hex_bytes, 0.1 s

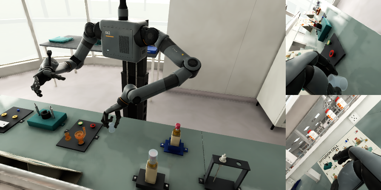R -420 364 680, 81 13 -58, -59 6 -81, 96, tips 17 -13 122, 29 106 124, 6 107 125, -18 107 121. L -156 622 686, -2 91 -41, 100 -1 -7, 24, tips 16 -25 123, 25 -67 125, 6 -66 124, -13 -40 64. Camera 669, 1 52 85, 100 -3 0

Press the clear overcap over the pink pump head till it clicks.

8008008008008008000008008008008008008008008008008008008007A48857887ED8137CCE6E8008008008008008008008008008008007F0
